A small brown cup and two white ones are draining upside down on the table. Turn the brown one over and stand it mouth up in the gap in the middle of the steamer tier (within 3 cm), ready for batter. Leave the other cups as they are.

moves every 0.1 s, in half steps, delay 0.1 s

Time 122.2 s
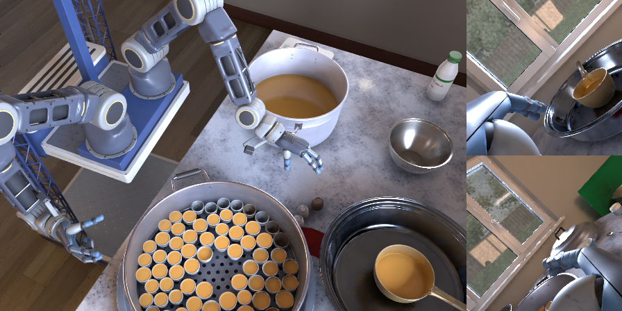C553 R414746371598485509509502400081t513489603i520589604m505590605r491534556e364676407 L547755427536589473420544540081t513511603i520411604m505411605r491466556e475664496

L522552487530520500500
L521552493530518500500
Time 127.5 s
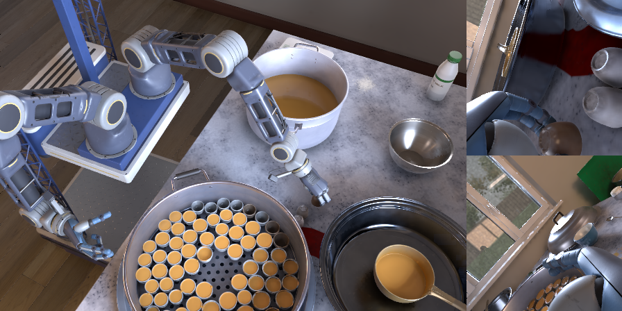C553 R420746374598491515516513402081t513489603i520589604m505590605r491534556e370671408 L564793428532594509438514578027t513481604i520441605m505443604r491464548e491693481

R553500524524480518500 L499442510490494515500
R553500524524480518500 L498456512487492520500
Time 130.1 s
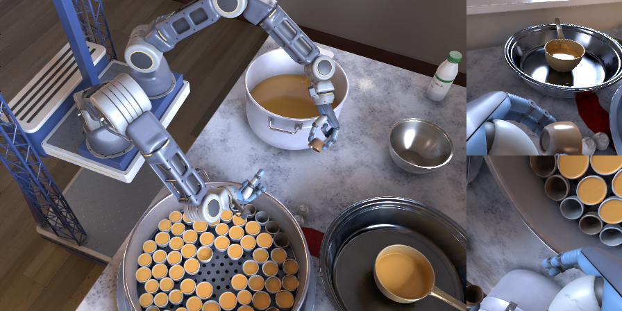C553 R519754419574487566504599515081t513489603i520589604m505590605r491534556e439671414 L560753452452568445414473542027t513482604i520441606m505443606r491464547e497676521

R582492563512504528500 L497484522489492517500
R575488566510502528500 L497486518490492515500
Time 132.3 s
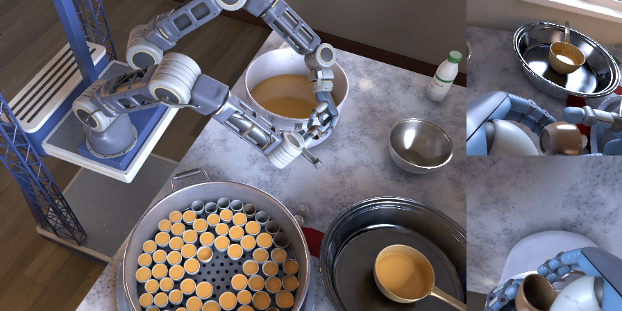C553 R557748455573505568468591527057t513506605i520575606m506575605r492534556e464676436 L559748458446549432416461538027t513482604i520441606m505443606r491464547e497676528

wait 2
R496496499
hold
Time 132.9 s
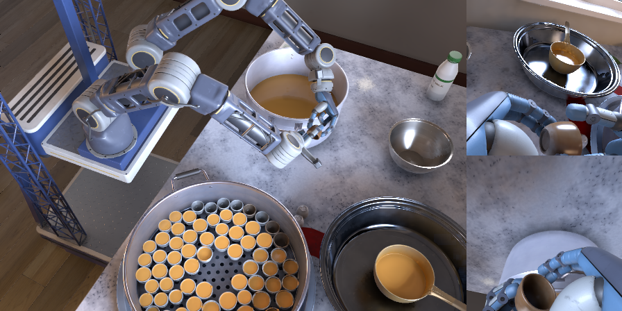C553 R557748455573505568468591527060t513503605i520575606m505575605r492534556e463675436 L559748458446549432416461538027t513482604i520441606m505443606r491464547e497676528

Rt500510500i500489500m500488500
Lm500505498
Rt500510500i500490500m500488500
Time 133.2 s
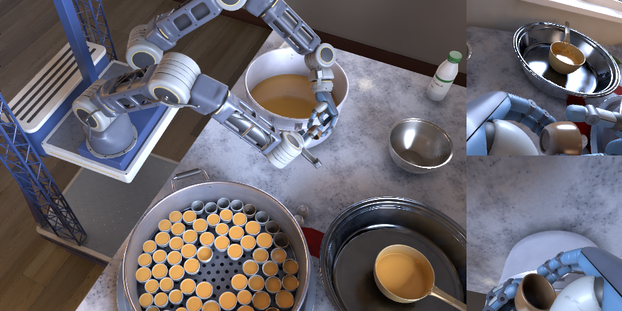C553 R557748455573505568468591527050t513507605i520570606m505570606r492534556e463676436 L559748458446549432416461538027t513482604i520441606m505443606r491464547e497676528

Rt500509500i500488500m500488500
Rt500510500i500499500m500495500
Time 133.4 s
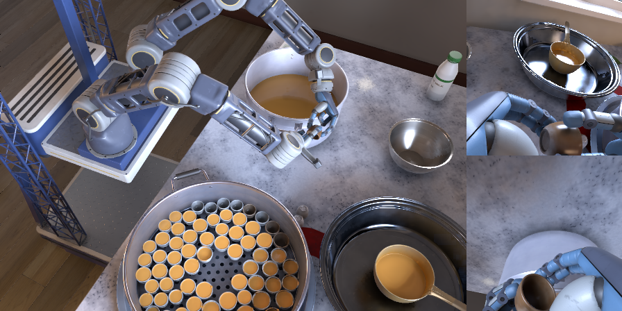C553 R557748455573505568468591527038t513513605i520565606m505563606r492534556e463676435 L559748458446549432416461538027t513482604i520441606m505444605r491464547e497676528

Rt500504499i500498499m500499499 L498498500
Rt500502499i500498499m500499499r500500499
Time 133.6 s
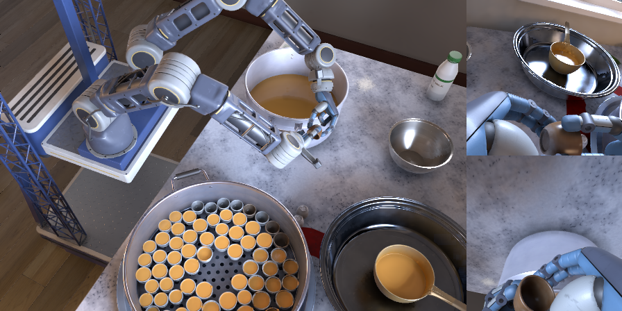C553 R557748455573505568468591527033t513516605i520563606m505560606r492534556e463676435 L559748458446549432416461538027t513482605i520441606m506444605r491464547e497676528

Rt500505498i499493499m500495498r500500497
Rt500507498i499493499m500493498
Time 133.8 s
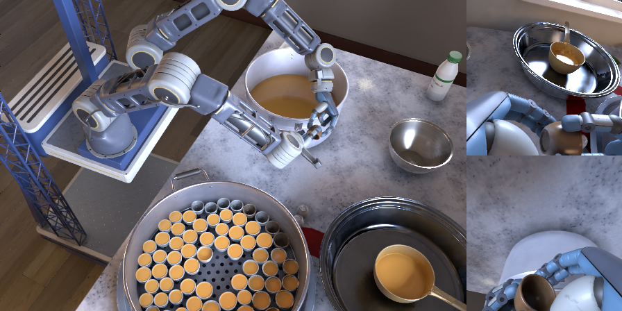C553 R557748455573505568468591527033t513516605i520563605m505561605r492534556e463676435 L559748458446549432416461538027t513482605i520441605m506444605r491464547e497676528

Rm500494498
Rt500510499i499492499m500493499r500500498
Rr500500498
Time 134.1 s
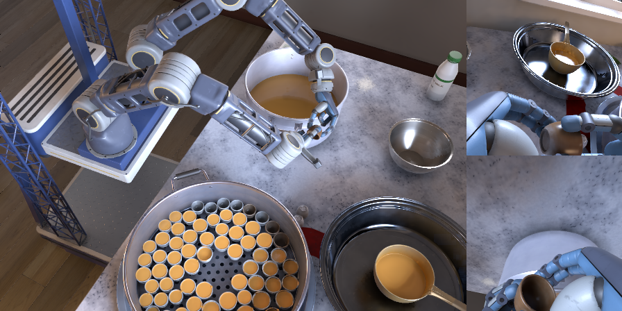C553 R557748455573505568468591527031t513517604i520561605m506559605r492534552e463676435 L559748458446549432416461539027t513482605i520441605m506444605r491464547e497676528

Rr500500498
Rt500510498r500500498
hold
Rr500500498 Lt500494499i499504499m500502499
Lt500499500i500500501m500501500
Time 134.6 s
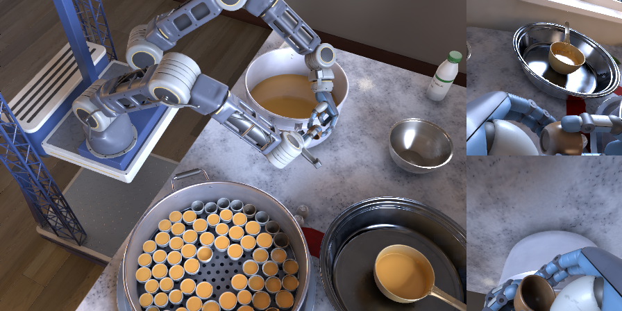C553 R557748455573505568468591527031t513517604i520561606m506559606r492534550e463676435 L559748458446549432416461539027t513482605i520441605m506444605r491464547e497676528

R495498495 L501498506t500502500i500498500m500498500
R491498491r500501498 L504496511t500504500i500496500m500496500
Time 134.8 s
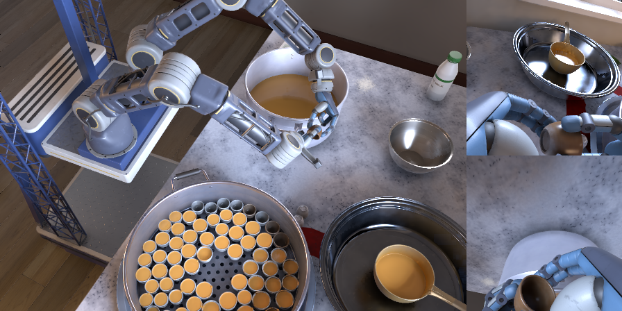C553 R557748455573505568468591527031t513517604i520561606m506559606r492534549e463676435 L559748458446549432416461539029t513483605i520440606m506443605r491464547e497676528

R483502479498500500500 L513492522t500510500i500490499m500487500r500501502
R471506461496498499500 L519490533t500521500i500479500m500477500r500502505
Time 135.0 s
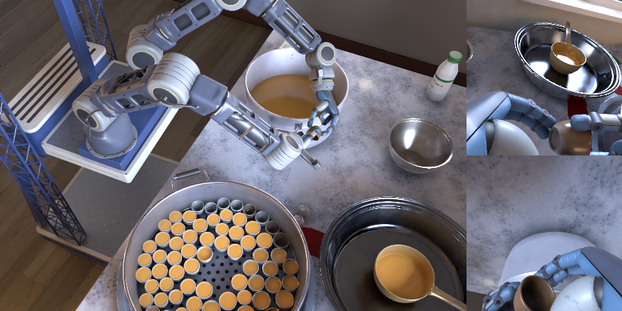C553 R556748454573505568468591527031t513516604i520560606m506559606r492534548e463675435 L560747460446549432416461539033t513485605i520438606m506441605r491464547e498676529

R458510443490496500500 L524484544503500496500t500524499i500475499m500471500r500502506
R450510432480492501500t501511498i500495499r500501499 L523474550509500491500r500501505
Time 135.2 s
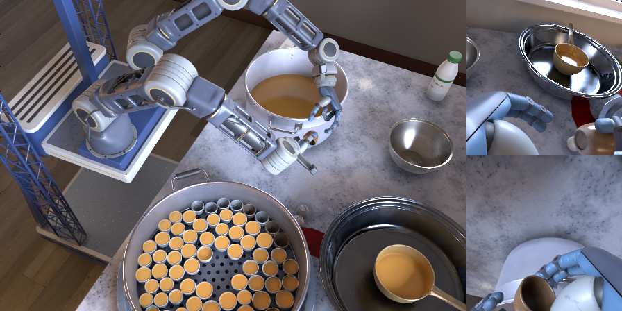C553 R552749449572507569468592525031t513516604i520560606m506559606r492535548e462675433 L563747464446550432416461538059t513497605i520425606m506427606r491465550e498677530

R449506434471488504500 L520466558516500488500i500491498r500500504
R455504439467488505500 L515458559520500485500t500503499
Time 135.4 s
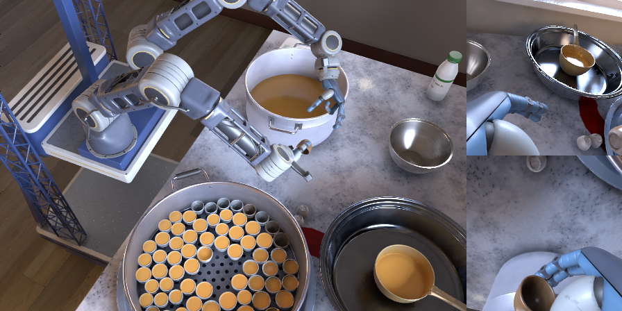C553 R545751439569516571466593512031t513516604i520560606m506559606r492535547e458672432 L566743471449556435414463536081t513509604i520412605m506411606r491466554e496675532

R457502447465488505500 L508458556520500485500
R459502449465486505500 L503458547518500485500
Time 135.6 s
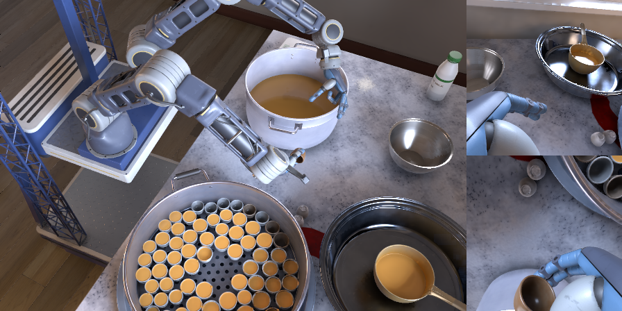C553 R542752435566524571465593502031t513516604i520560606m506559606r492536547e457671433 L567740476451562439413465534081t513510603i520413605m506410606r491466555e495673532

R457500449465486505500 L500462542516500486500
R457500449465486503500 L499464536516500488500i500497499
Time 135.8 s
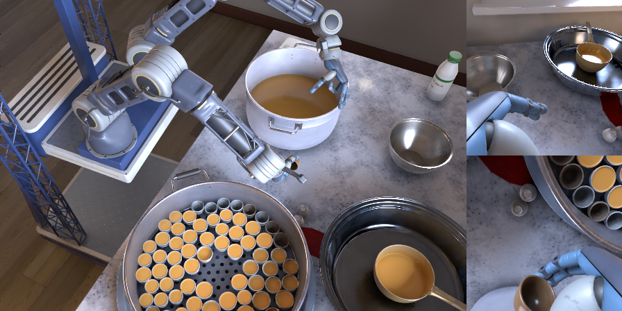C553 R536752428561537570463592485031t513516604i520560606m506559606r492536547e455668435 L568735482456570444410468531081t513510603i520414605m506410606r491466555e490668532

R457500451465486503500 L498470530514500490500
R456500453465486505500 L498474524509500491500
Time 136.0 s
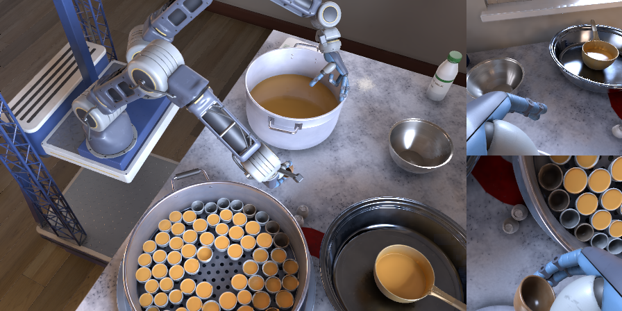C553 R533753424558544569463589474031t513516604i520560606m506559606r492536547e454666436 L568732485458574447409470530081t513510603i520413605m506410606r491466555e489666532

R456498453463486505500 L497482518507500493500
R457500451465486505500 L498488512
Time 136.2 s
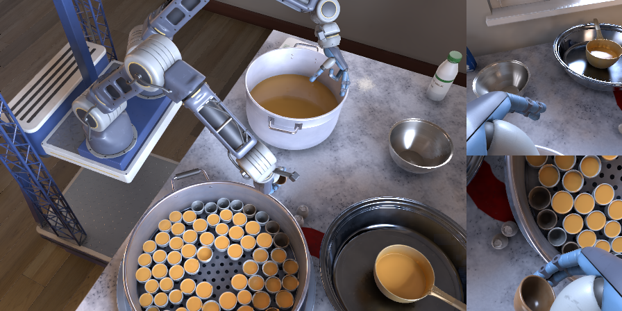C553 R528753418554554565463584461031t513516604i520560606m506559606r492536547e453664438 L568730487460576449409471529081t513510603i520411604m506410606r491466555e487664532

R456500453465486505500
R456500453465488505500
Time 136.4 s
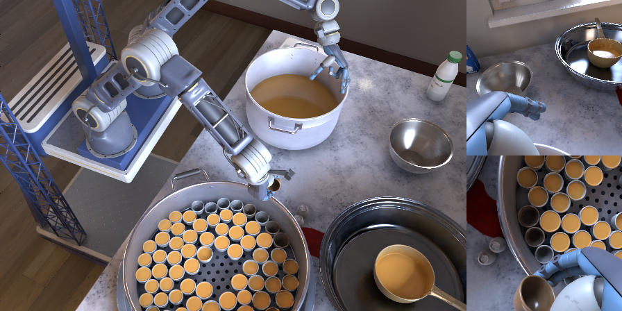C553 R523754413549563560464578448031t513516604i520560606m506559606r492536547e451662440 L568729488461577450408472528081t513510603i520411604m506410606r491466555e486664532

R456500453465488505500
R456500453465486505500
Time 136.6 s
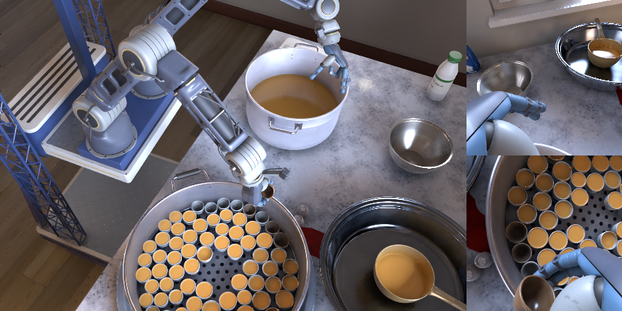C553 R518754406545573552466567434031t513516604i520560606m506559606r492536547e449659443 L568729488461577450408472528081t513510603i520411604m506410606r491466555e486664532

R456502453463486503500
R456504453463486503500
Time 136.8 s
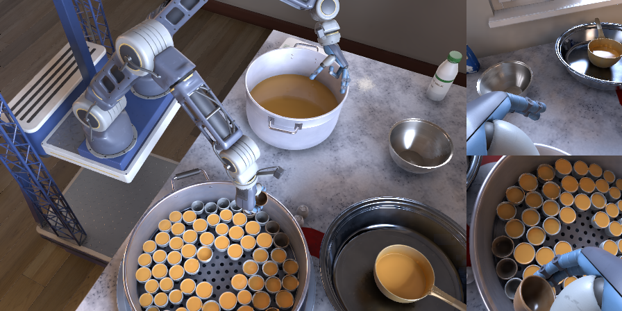C553 R514755402542578546468560427031t513516604i520560606m506559606r492536547e448659444 L568729488461577450408472528081t513510603i520411604m506410606r491466555e486664532

R456506455465486505500
R458510455465488505500
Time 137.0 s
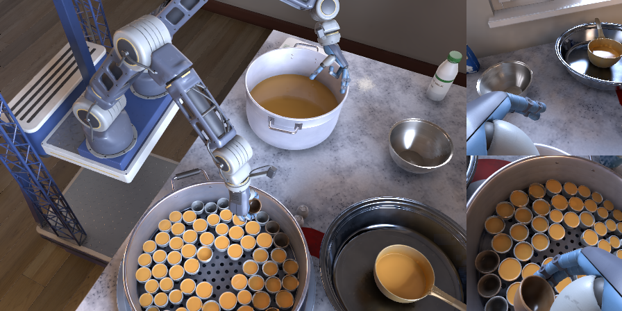C553 R508756395537586535473546416031t513516604i520560606m506559606r492536547e447657447 L568729488461577450408472528081t513510603i520411604m506410606r491466555e486664532

R458514455465488505500
R458518455465486505500
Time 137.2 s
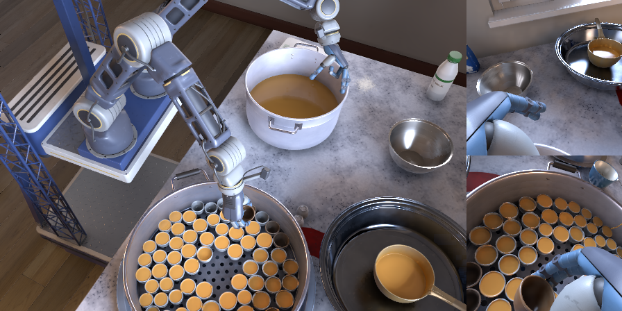C553 R504758390535590525476534409031t513516604i520560606m506559606r492536547e447656449 L568729488461577450408472528081t513510603i520411604m506410606r491466555e486664532

R458522457465486505500
R460528460465488505500
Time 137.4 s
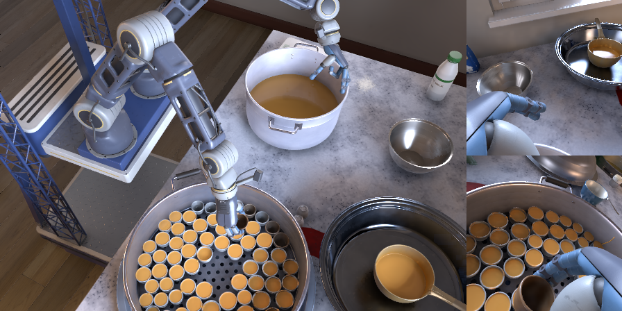C553 R499760385532594515481522404031t513516604i520560606m506559606r492536547e450657452 L568729488461577450408472528081t513510603i520411604m506410606r491466555e486664532

R463536462465488503500
R465544462463486503500
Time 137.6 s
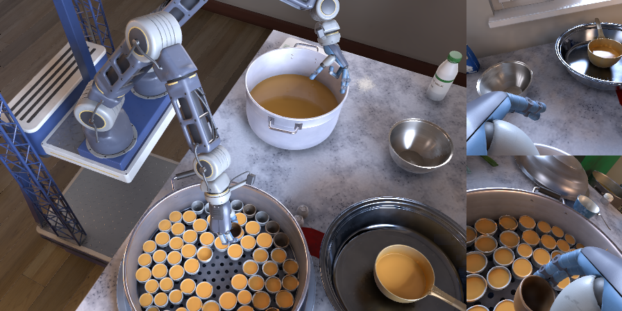C553 R495764381530595504485509402031t513516604i520560606m506559606r492536547e455661455 L568730488461577450408472528081t513510603i520411604m506410606r491466555e486664532

R465552464467488503500
R469560467473490504500t502511498m499494498r500501500
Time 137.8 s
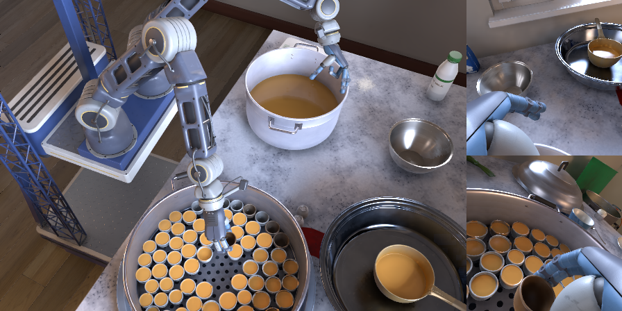C553 R493768377529596496489499401031t513516604i520560606m506559606r492536547e460664458 L568730488461577450408472528081t513510603i520411604m506410606r491466555e486664532

R472562470482494501500e572586507
R479554477e550568491
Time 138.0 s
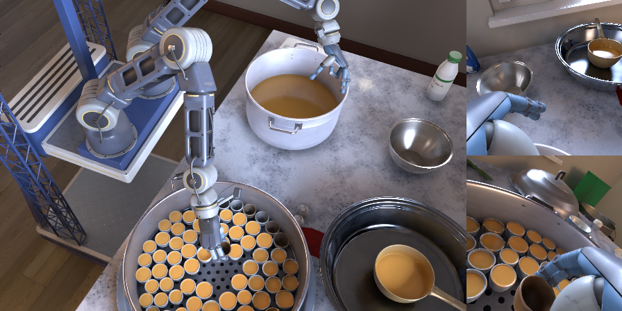C553 R489775374528595489492491401031t513516604i520560606m505558605r492536547e469673460 L568730488461577450408472528081t513510603i520411604m506410606r491466555e486664532

R486536486498500500500e526540486
R493514493
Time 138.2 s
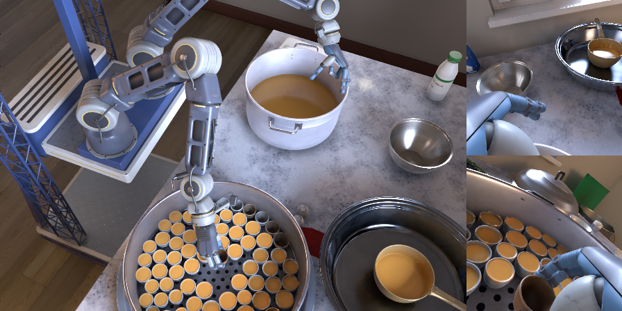C553 R488781371528595487493489401031t514516604i520560606m505558605r492537547e474680460 L568729488461577450408472528081t513510603i520411604m506410606r491466555e486664532

hold
hold
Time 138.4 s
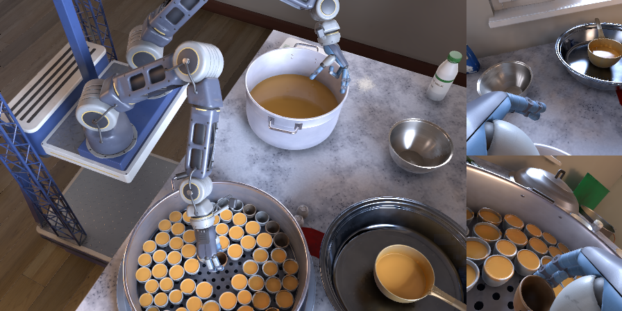C553 R487782371528595487493489401031t514516604i520560606m505558605r492537547e476682459 L568730488461577450408472528081t513510603i520411604m506410606r491466555e486664532

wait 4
L496498499
Rt500511498m500495498
hold
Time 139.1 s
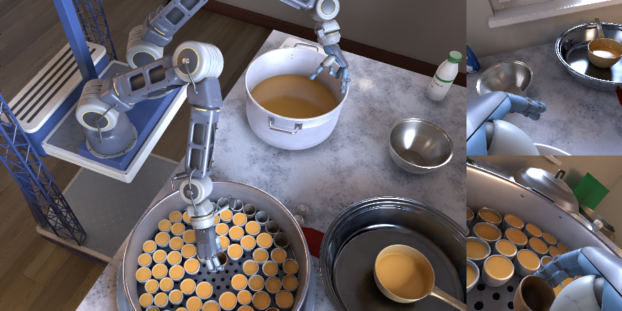C553 R487782371528595487493489401031t514516604i520560606m505558605r492537547e475682459 L568730488461577450408472528081t513510603i520411604m506410606r491466555e486664532

hold
R498514502498500500500
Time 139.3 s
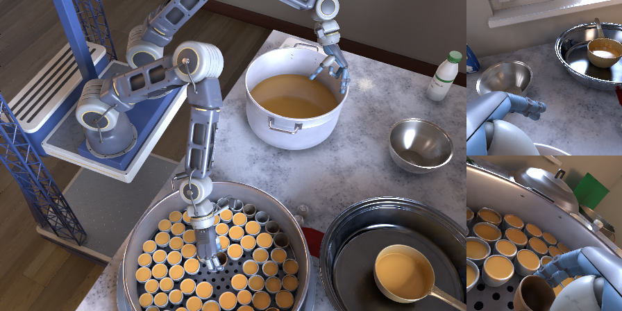C553 R487782371528595487492489401031t513516604i520560606m505558605r492537547e475682458 L568730488461577450408472528081t513510603i520411604m506410606r491466555e486664532

R500530502
R500538502
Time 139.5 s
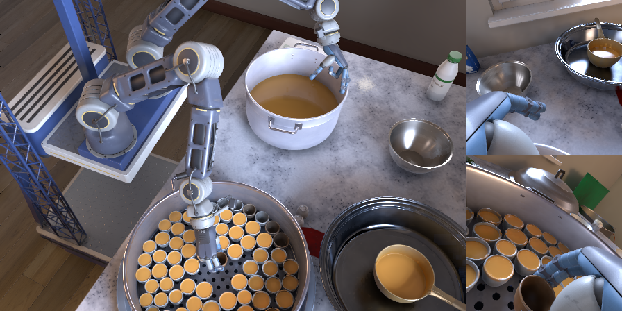C553 R487783371528595486493488401031t513516604i520560606m505558605r492537547e476684459 L568729488461577450408472528081t513510603i520411604m506410606r491466555e486664532

R498536500498498498500
R498532500
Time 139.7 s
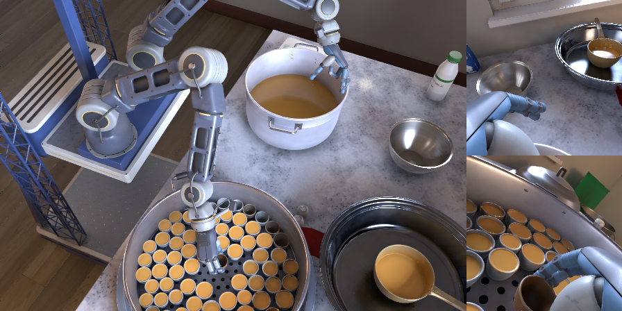C553 R487787371528595486493488401031t513516604i520560606m505558605r492537547e479688459 L568730488461577450408472528081t513510603i520411604m506410606r491466555e486664532

R498526502
R498520502
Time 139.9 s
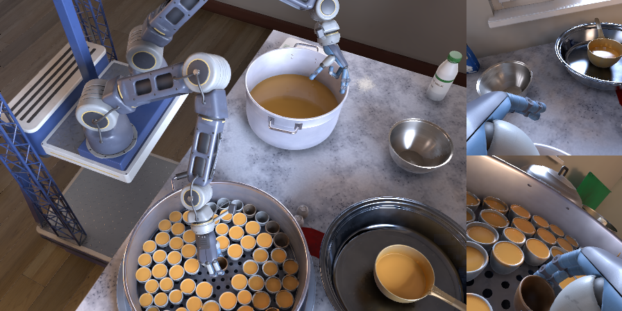C553 R487791371529595486493487401031t513516604i520560606m505558605r492537547e481692458 L568730488461577450408472528081t513510603i520411604m506410606r491466555e486664532

R500516500
R500508500
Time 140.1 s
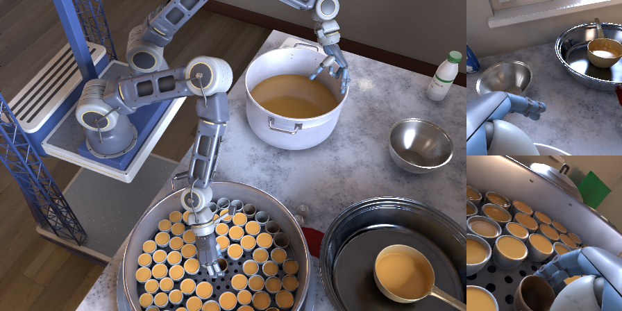C553 R487793371529595486493487401031t513516604i520560606m505558605r492537547e482694458 L568730488461577450408472528081t513510603i520411604m506410606r491466555e486664532

Rt499511498
hold
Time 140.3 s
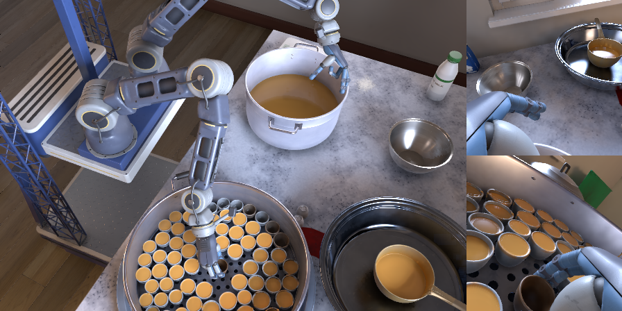C553 R487795371529595486493487401031t513516604i520560606m505558605r492537547e482695457 L568730488461577450408472528081t513510603i520411604m506410606r491466555e486664532

hold
Rt500506499i499497499m500497499
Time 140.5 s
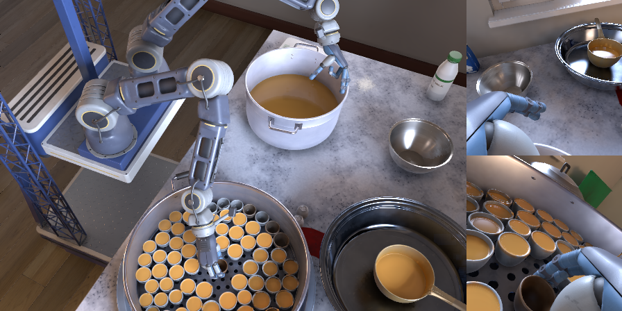C553 R487795371529595486493487401030t512516604i520560605m505559605r492537547e482695457 L568730488461577450408472528081t513510603i520411604m506410606r491466555e486664532

Rt501500500i500501500m500499500
Rt501498500i500502500m500502500
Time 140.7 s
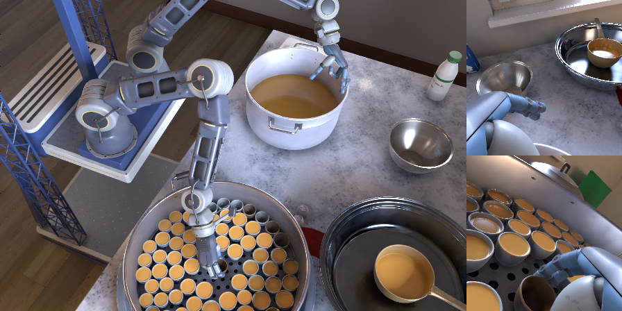C553 R487795371529595486493487401031t512516604i520560605m505559605r492537547e482695457 L568730488461577450408472528081t513510603i520411604m506410606r491466555e486664532

Rt501496500i500504500m500504500
Rt500490500i500512500m500513500r500499502
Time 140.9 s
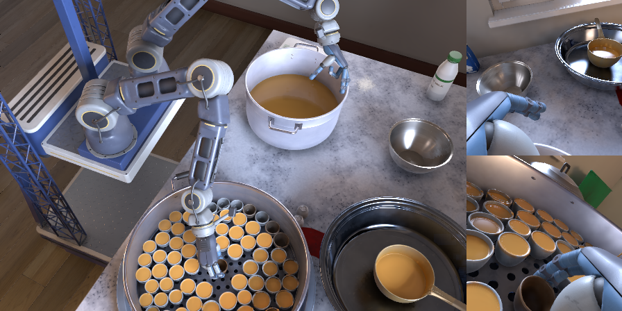C553 R487795371529595486493487401033t513514604i520561605m505559605r492537547e482695457 L568730488461577450408472528081t513510603i520411604m506410606r491466555e486664532

Ri500510500r500499504
Rt500495500m500508500r500499504
